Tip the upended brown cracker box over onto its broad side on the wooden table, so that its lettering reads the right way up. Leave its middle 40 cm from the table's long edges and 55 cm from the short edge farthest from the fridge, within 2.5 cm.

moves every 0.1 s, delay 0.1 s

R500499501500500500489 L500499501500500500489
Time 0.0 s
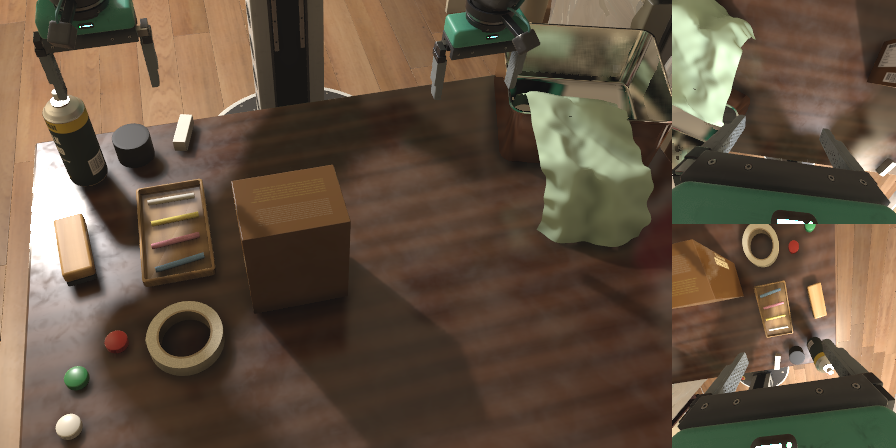C552 R426657429501600500403501478110e354617487 L555681456500600500403500478110e620638522

R504501496500501499500 L495500494500499502500
R509505488501502496471 L488500483499498504472
R515510478502503493500 L481502471499497507500
R520515471503504492460 L475503462499495509481
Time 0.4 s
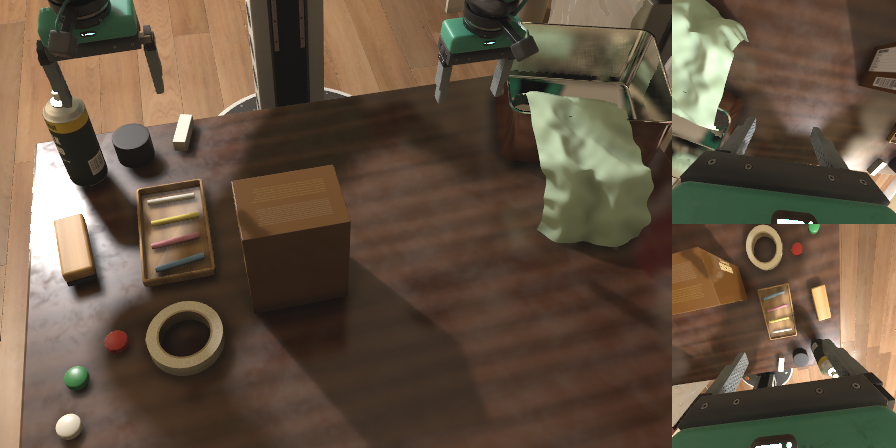C552 R429659423506600502402506480110e357619484 L550681449494600499403494475081e616640517

R523519467503505491460 L471504458499495510500
R523522467503506490460e523511479 L471504457498495510480
R522524468503506489471e523513480 L471504458498494511500
R522527468503505489471e524516480 L470504458498494512500
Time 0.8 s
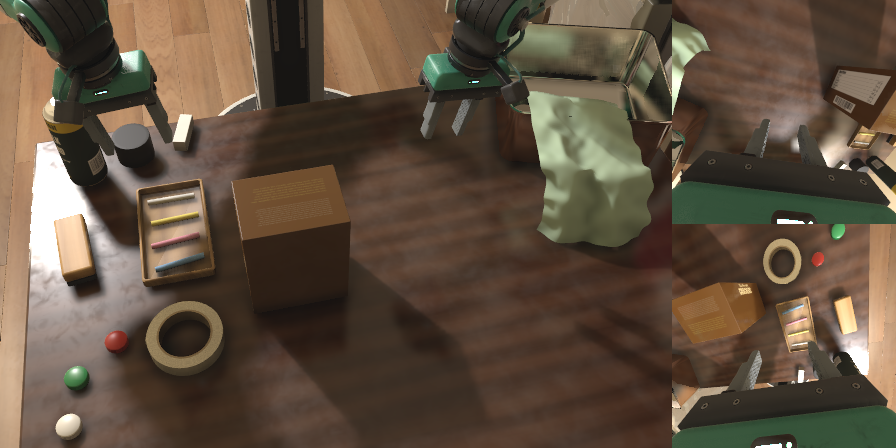C552 R439669408521598506403521489047e366623475 L537683430479598497408479467042e605644506

R522530468503505490500e525521480 L471504458497494511500
R522532469503506490500e526524480 L473505459497494511500
R519530474502505491500e524522483 L477505465498495510500
R515524481501504493500 L482504474498496508500
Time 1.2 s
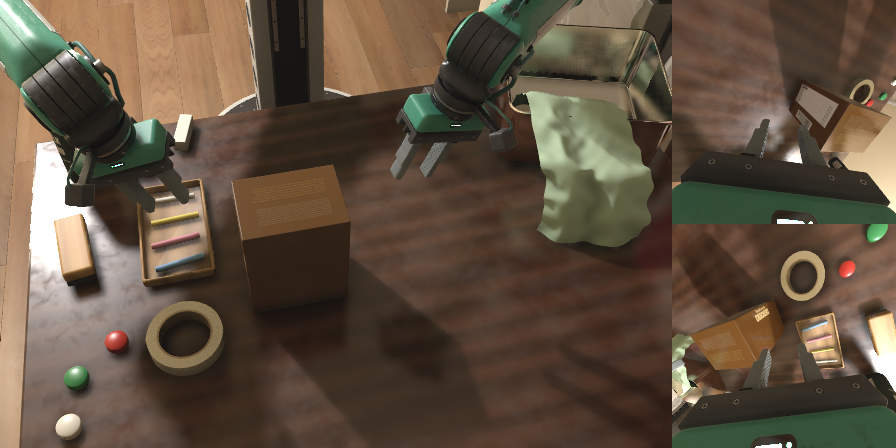C552 R448682395535593509407536498040e376632468 L526686412464593493415464461042e592648497

R509514489500502496500 L489502485
R504505497500501498500 L496499495499499502500
hold
hold
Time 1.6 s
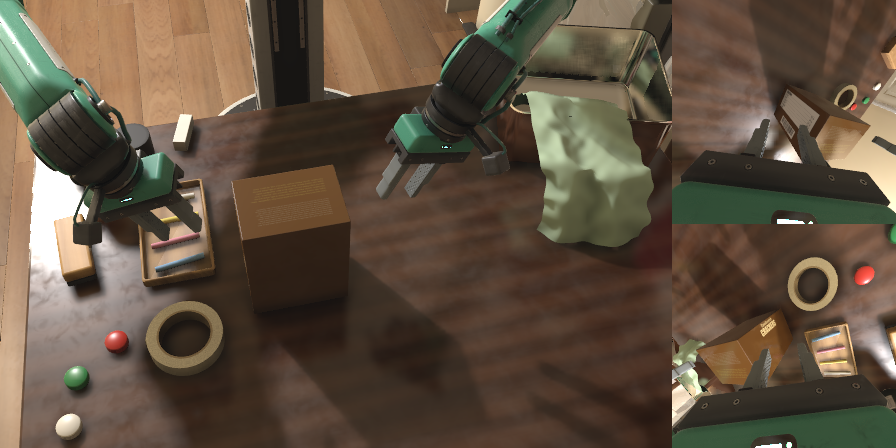C552 R450687392540591509408540500040e378635466 L522686408460591491418460459042e588650495

hold
hold
hold
R501497502 L502498502
hold
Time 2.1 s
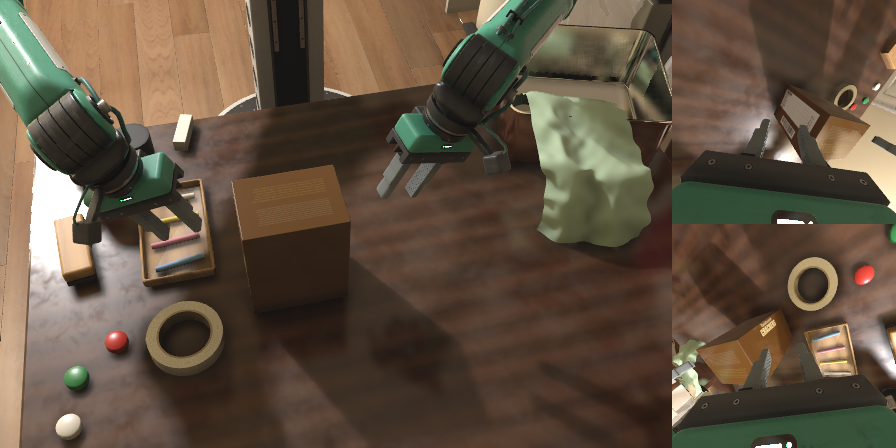C552 R450687392539591509408540500040e378635466 L522687408460591491418460460042e588650495

L501498502
hold
hold
R505509500 L496509498
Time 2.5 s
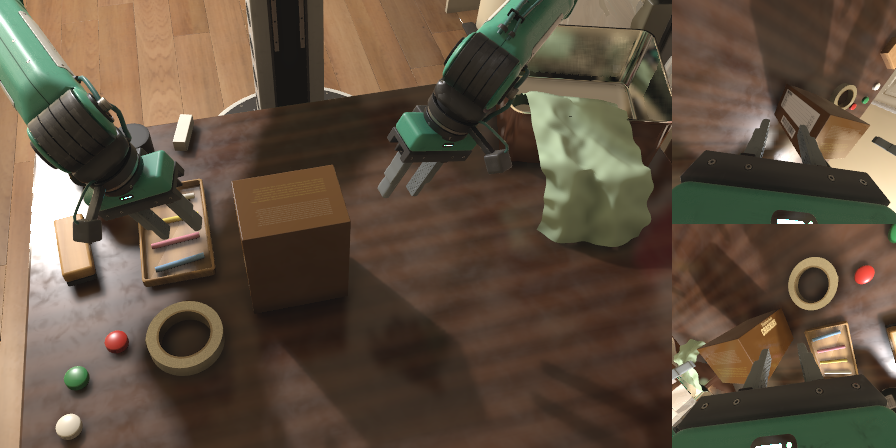C552 R451686392539591509408540500040e378635466 L523686408460591491418460460042e589650495

R510520500 L491520494
R515527500500501500500 L486527492500501500500e481510491
R518526501 L482527491
R520520502 L481520493
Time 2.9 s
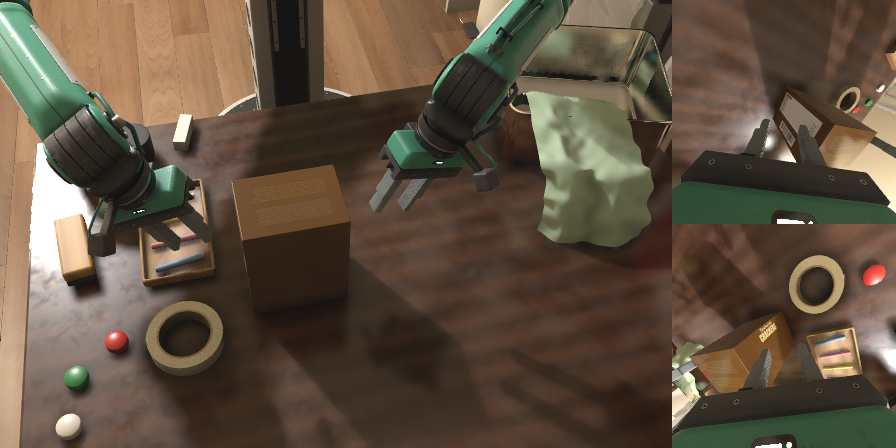C552 R455695391540591509408540501040e382639464 L518695405460591492417460460042e582653493

R520514503 L482514495
R516506504 L486507497
R511501504 L491502498
L494500500
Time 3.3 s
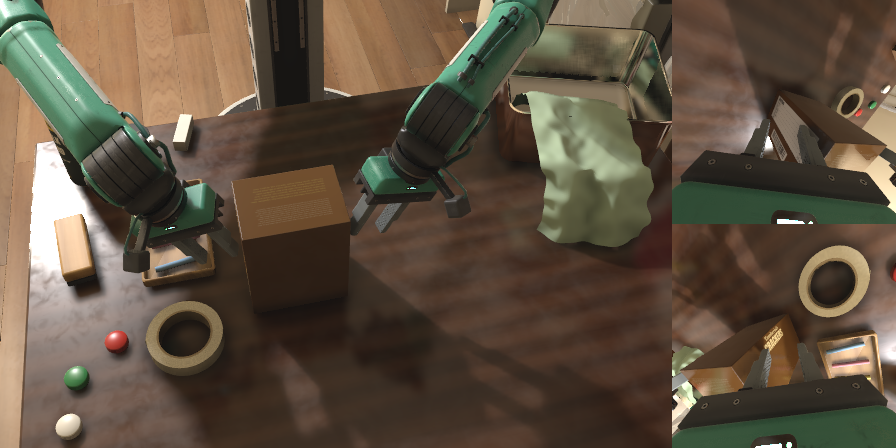C552 R462701392539591509408540501039e385641462 L512701403460591491417460460041e576655490

R504499502
L497500501
hold
R503499502 L497499502
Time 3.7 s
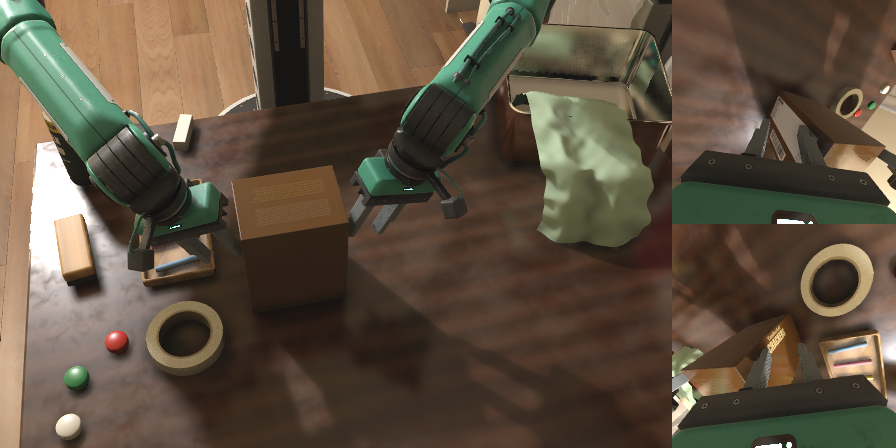C552 R463701392539592509408539501039e386641462 L511701402461591491417460460041e576655490

R503497505497500499500 L496498504497500499500
R503495509494500498500 L495495508493500499500
R501492516490500497500 L493491515489501498500
R500489521486500497500 L492489520486501498500
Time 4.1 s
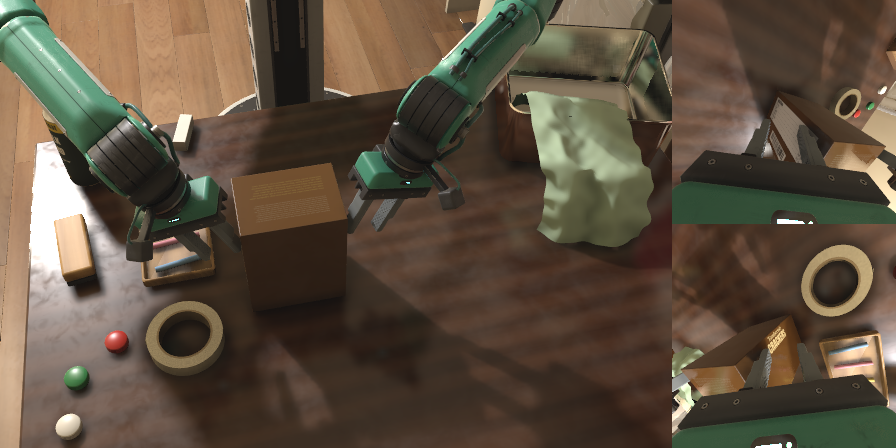C552 R462699394541591501409541498039e379640465 L510700405463591483416459464041e582655493

R499488525484499496500 L491488524484501497500e528494513
R499489528483499495500e464493522 L491489527483500497500e527493514
R498491532483499495500 L490491530483500497500e526494515
R497493535483499496500 L490493534483501497500
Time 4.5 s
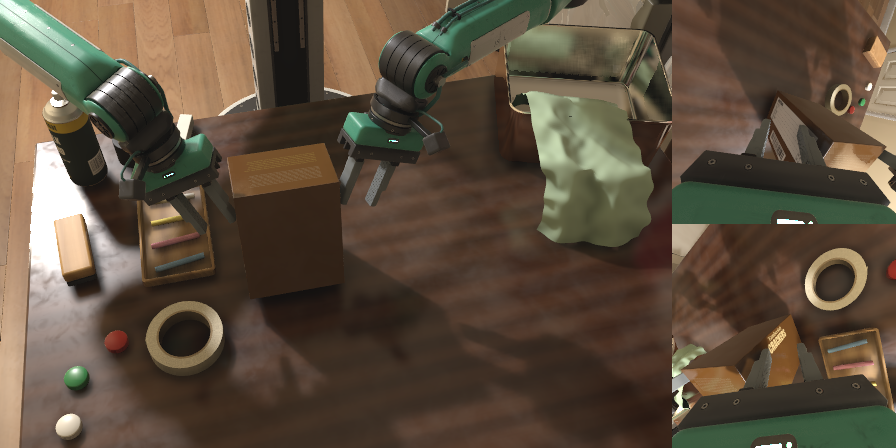C552 R460696405545586478411544487038e362636475 L508696415468586461414456474041e595652499

R496497540484499496500 L488497539483501497500
R495502544486499496500 L487501543485501498500
R495509548495499497500 L486509546491501499500
R495516548504499500500 L486516546e507510506
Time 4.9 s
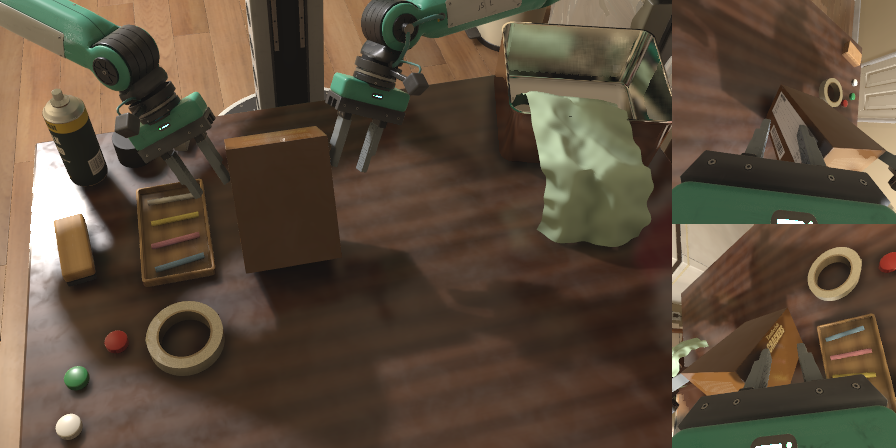C552 R456695420549579462413544479038e351637485 L505695431472578444412456483040e602653504

R496523545511499502500 L487522542
R497528540516500503500e499503501 L488526537
R501530533517500504500e506501493 L492528530
R507528526516499503500 L499527523500501501500
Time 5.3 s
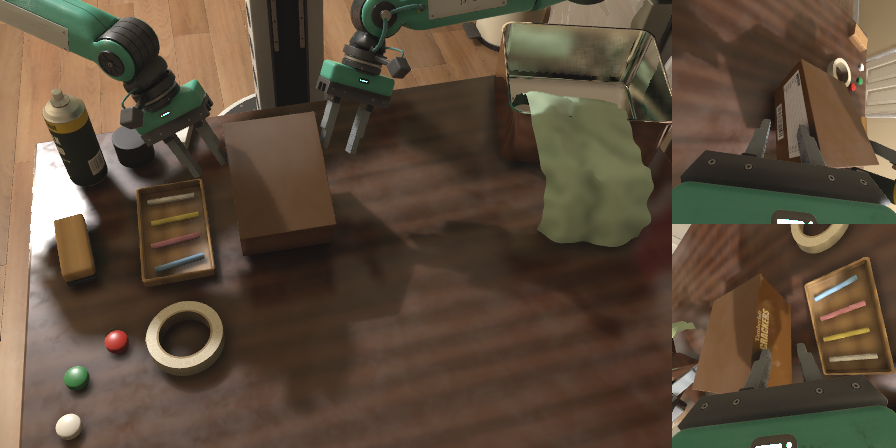C552 R453707439545586478411544488038e346640490 L501707448472578444412456483040e606660508

R517524512512499502500 L509523510
R526519498507500501500 L518518497
R535511485504500500500 L526510485
R540504477 L531504477e515493513
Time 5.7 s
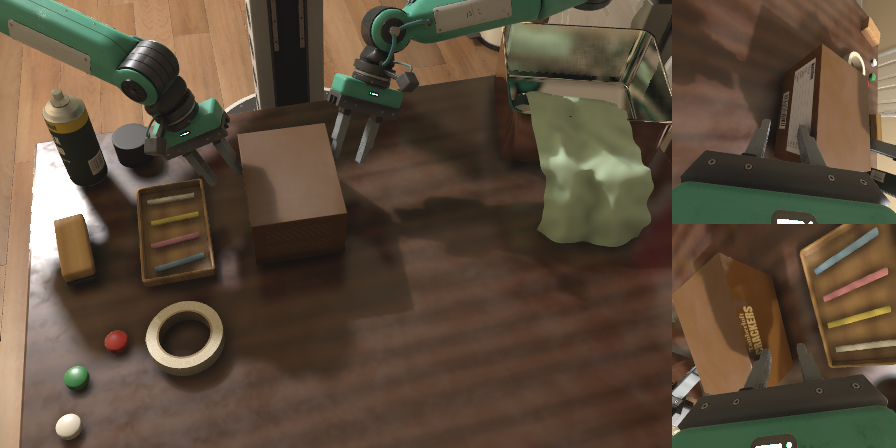C552 R461715438543590490410543493038e355642481 L509715448472578444412456483040e611664514

R542500473 L535500472
R543498471e543499471 L536498470
R543497470 L536497470
R543497471499500499500 L535497470
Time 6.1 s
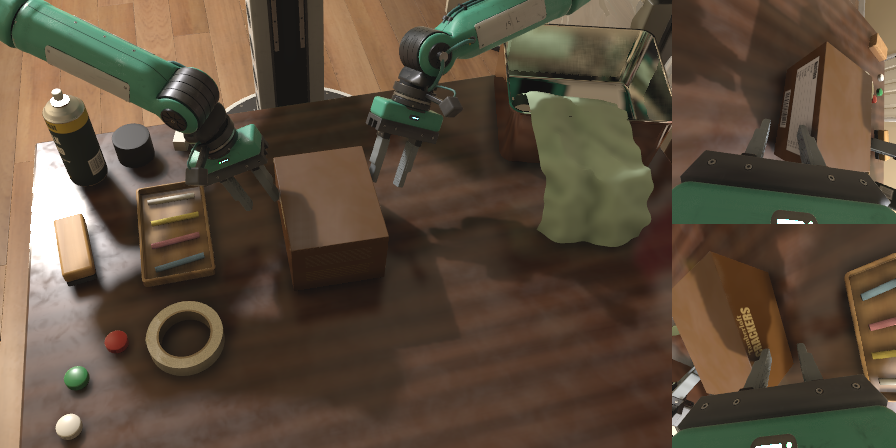C552 R475716427543590491410542493038e367642471 L524715436472578444412456483041e616661518

R539498474 L532498473
R535498478 L527498476
R525501485 L517501484e500496499
R516504491 L509504491e498498497
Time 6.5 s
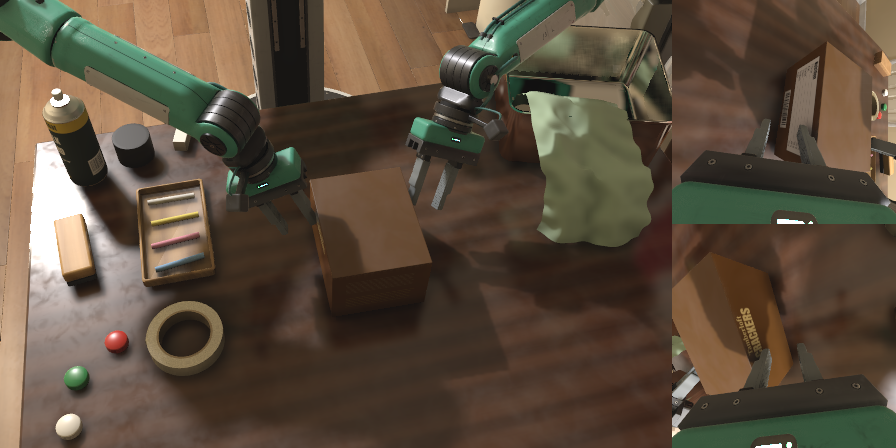C552 R490716416543590490410542493038e384643463 L538716425471578444412456483040e619659521

R509503497 L502503496e498503498
hold
hold
R497499500 L505499502
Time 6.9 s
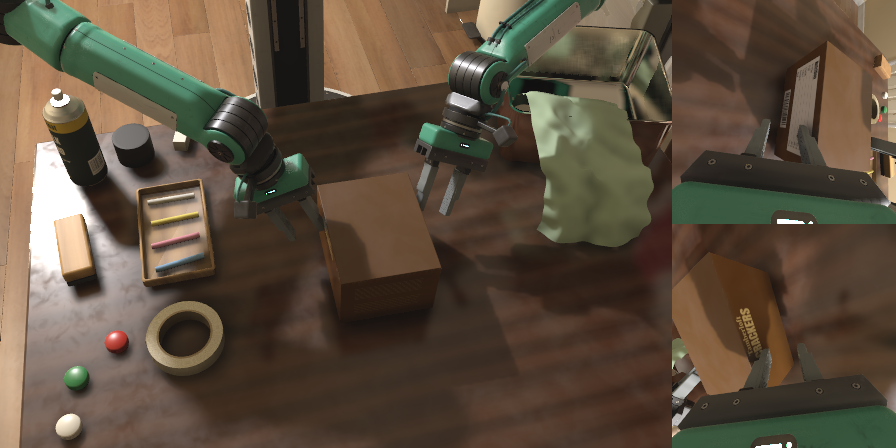C552 R491717414544589490410543493039e387645462 L540716424471577444412455484041e619658522

R488495499 L512495505
R479485500 L520485510
R473474504500500500532e477485510 L523474515500500500530
R473465509e477481511 L520464519
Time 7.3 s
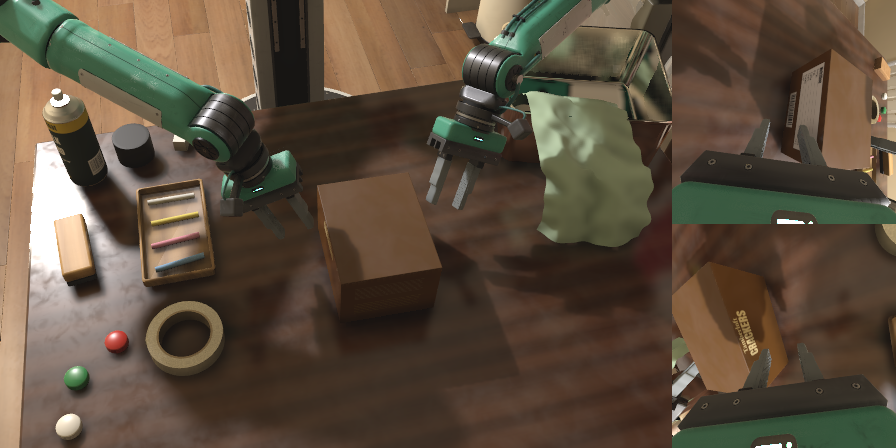C552 R484712414544589490410543492048e380642465 L547711427471577444412455484052e625655528

R478459512500500500540e477484512 L514459520500500500540
R483457514500500500537e481485511 L509457519500500499535
R487457514500500501522e486481510 L505457519500500500518
R491461514 L502461517
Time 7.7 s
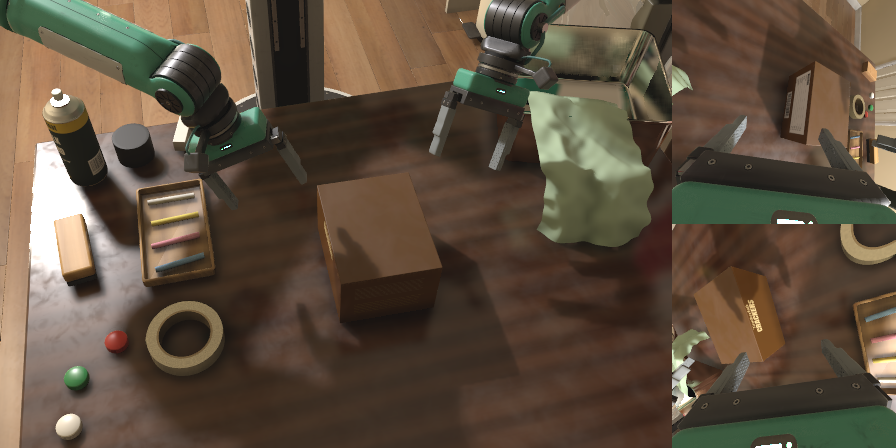C552 R476694420544589490410543492110e371634470 L552693435471577443412455484110e630647536

R495468513 L500468514
R497481508 L499481508
hold
hold
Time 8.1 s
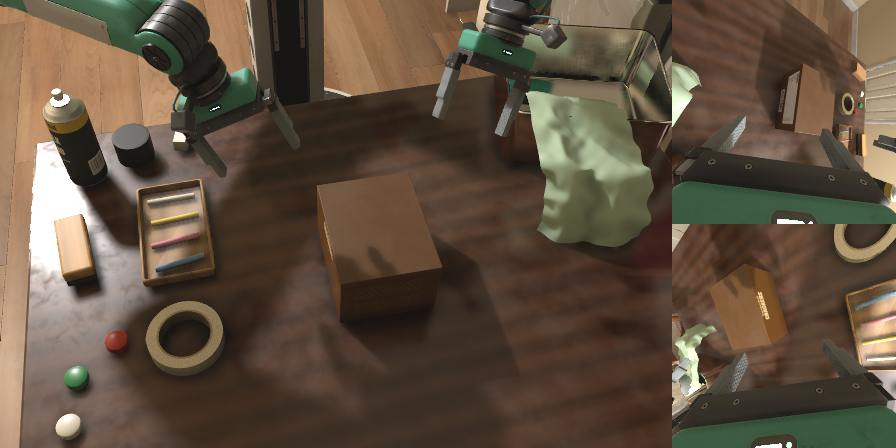C552 R474685423543590490410543492110e368630472 L552684439471577444412455484110e632644539

hold
hold
hold
L499499501
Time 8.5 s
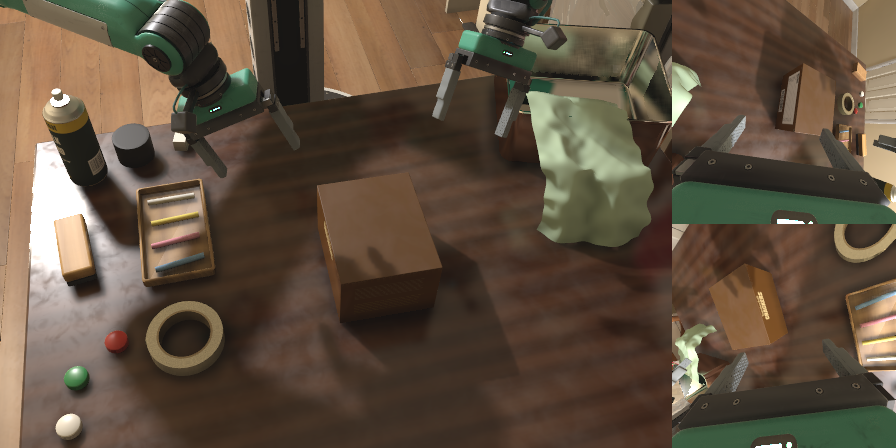C552 R475685423543590490410543492110e368630472 L552684439471577444412455484110e631644539

R499499501 L498499501
hold
hold
hold
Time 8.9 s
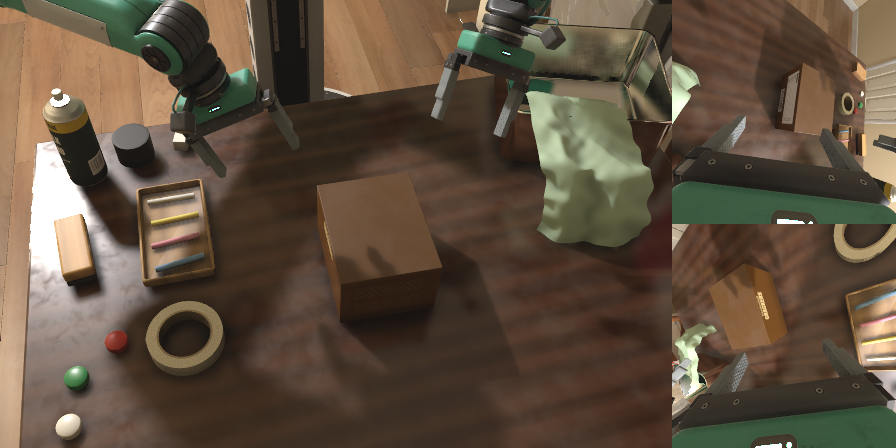C552 R474685423543590490410543492110e368630472 L552684439471577444412455484110e631644539

hold
hold
hold
hold
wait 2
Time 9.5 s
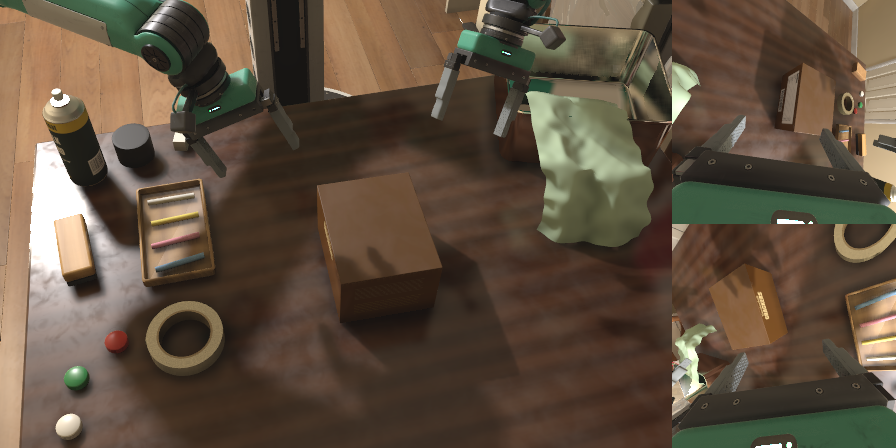C552 R474685423543590490410543492110e368630472 L552684439471577444412455484110e631644539

hold
hold
hold
hold
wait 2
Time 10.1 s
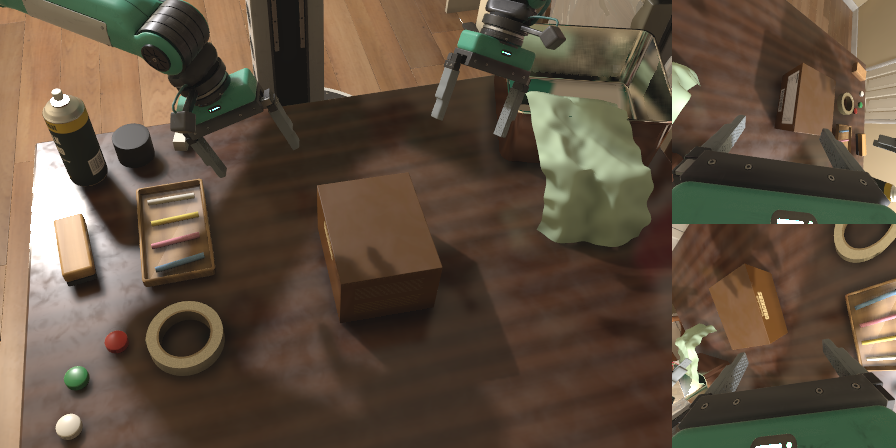C552 R474685423543590490410543492110e368630472 L552684439471577444412455484110e631644539

done
